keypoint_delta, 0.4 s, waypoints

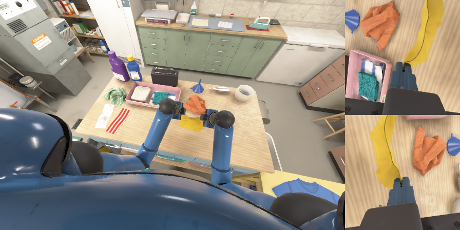R 184 600 350, -13 84 52, 20 -49 85, 2. L 57 601 390, 35 85 41, -16 48 -86, 2. Base. Camera 850, 0 85 53, 100 0 0

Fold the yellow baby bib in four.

R493511460503493513501496505 L487513461504492513503495504 B500500500
